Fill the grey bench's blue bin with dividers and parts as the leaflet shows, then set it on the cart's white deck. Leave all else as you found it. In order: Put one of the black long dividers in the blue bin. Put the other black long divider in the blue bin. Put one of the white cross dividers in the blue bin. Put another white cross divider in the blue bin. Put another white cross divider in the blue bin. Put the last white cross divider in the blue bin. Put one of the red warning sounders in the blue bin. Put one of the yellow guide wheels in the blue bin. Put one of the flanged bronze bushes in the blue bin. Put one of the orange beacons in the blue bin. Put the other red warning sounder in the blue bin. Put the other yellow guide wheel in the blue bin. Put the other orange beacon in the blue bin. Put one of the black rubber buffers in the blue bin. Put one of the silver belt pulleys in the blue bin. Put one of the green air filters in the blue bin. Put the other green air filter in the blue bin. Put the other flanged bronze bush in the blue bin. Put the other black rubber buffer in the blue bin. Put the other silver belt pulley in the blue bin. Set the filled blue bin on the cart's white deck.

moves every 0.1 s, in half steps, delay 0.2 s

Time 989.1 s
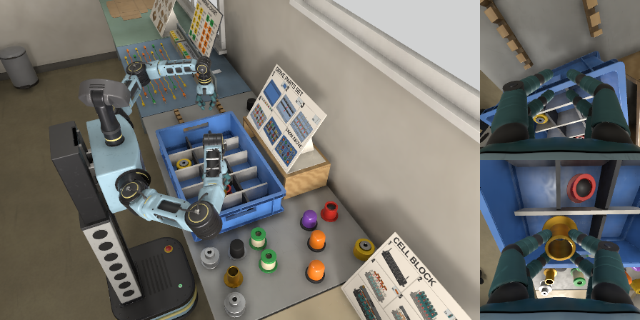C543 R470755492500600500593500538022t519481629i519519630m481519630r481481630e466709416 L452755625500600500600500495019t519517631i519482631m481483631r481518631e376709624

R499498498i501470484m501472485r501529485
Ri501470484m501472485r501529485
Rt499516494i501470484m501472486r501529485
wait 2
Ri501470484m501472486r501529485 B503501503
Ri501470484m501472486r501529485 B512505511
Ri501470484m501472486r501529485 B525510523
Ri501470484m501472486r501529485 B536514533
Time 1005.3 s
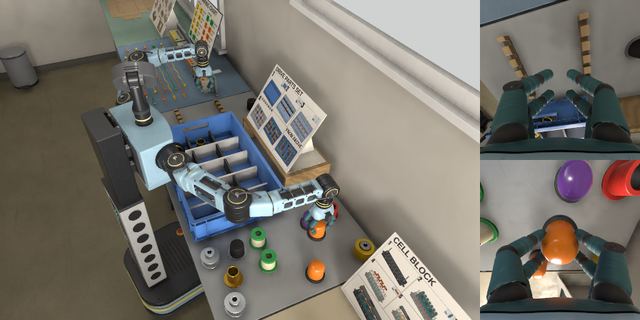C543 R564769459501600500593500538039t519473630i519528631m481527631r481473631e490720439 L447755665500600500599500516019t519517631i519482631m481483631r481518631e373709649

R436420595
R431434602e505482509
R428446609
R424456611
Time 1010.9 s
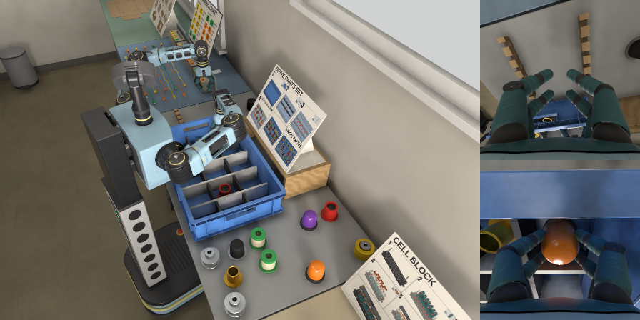C543 R472785606500600499593500538039t519473630i519528631m481527631r481473630e487716532 L447755666500600500599500516019t519517631i519482631m481483631r481518631e373709649

Ri502468487m502470488r502530488
Ri502468487m502470488r502530488
R501498497i502468487m502470488r502530488
Ri502468487m502470488r502530488
Rt500510498i501483496m501484496r501516496
R500496496t500499500i500499500m500499500r500499500
R498494497t500498500i500502500m500502500r500498500
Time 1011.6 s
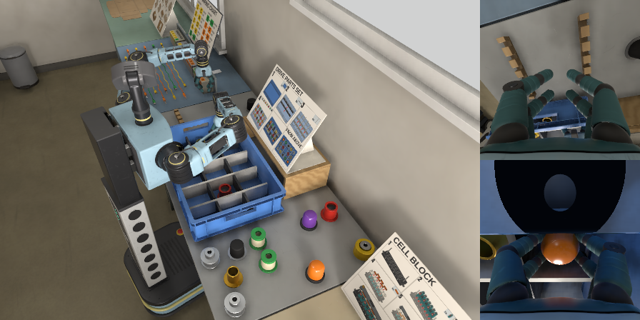C543 R472788606500600500593500538039t519473630i519528631m481527631r481473631e487718532 L447755666500600500599500516019t519517631i519482631m481483631r481518631e373709649

Rt500496500i500504500m500504500r500496500
R499496498t500495500i500506500m500507500r500494500
Rt500494500i500506500m500507500r500494500
Ri500504500m500504500
Rt500498500r500498500
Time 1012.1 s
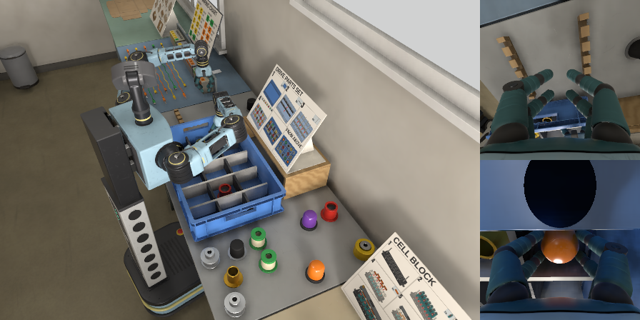C543 R471787606500600500593500538049t519468630i519533631m481532631r481468631e487718532 L447755666500600500599500516019t519517631i519482631m481483631r481518631e373709649

R500492496t500498500i500502500m500502500r500498500
R500480496
R501454493
R502426487e505460488
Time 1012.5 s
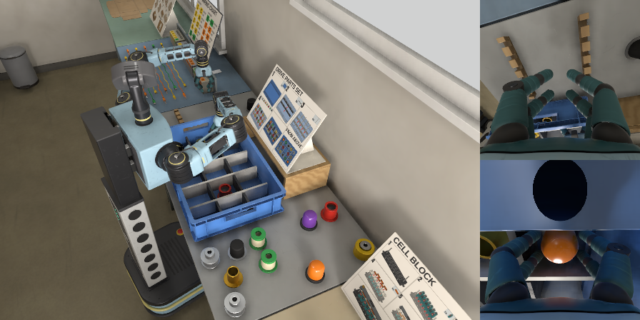C543 R471787606500600500593500538056t519464630i519536631m481536631r481465631e488717532 L447755666500600500599500516019t519517631i519482631m481483631r481518631e373709649

R509410470
R515408441
R526420415
R535438394
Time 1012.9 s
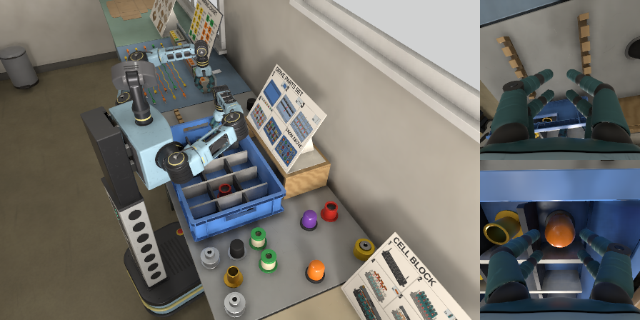C543 R472776604500600500593500538057t519463630i519537631m481537631r481464631e489712530 L447755666500600500599500516019t519517631i519482631m481483631r481518631e373709649

R541454384e550470397
R541464381
R543470380
R543478380
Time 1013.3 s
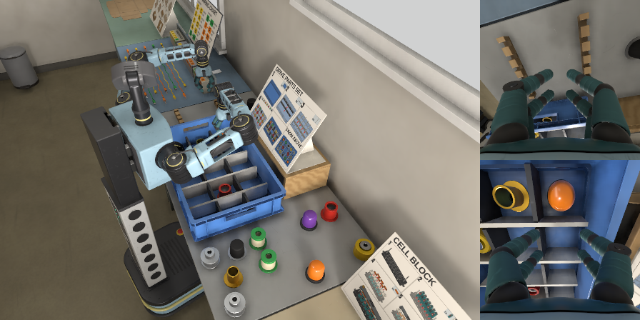C543 R478764588500600501592499538057t519463630i519537631m481537631r481464631e498705514 L447755665500600500599500516019t519517631i519482631m481483631r481518631e373709649

R541492388
R535508403
R525520429e509510433
R512526456
